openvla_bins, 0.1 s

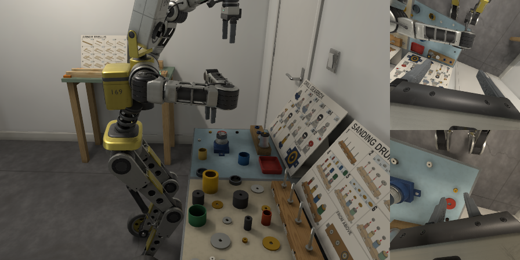R 73 -54 1364, -1 91 42, -46 -38 80, 41. L 139 -382 1180, 0 90 43, -15 -42 89, 110. Base. Camera 613, 0 -90 -43

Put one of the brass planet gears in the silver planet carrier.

128 131 130 129 128 128 96 128 128 128 128 128 128 255 128 128 128
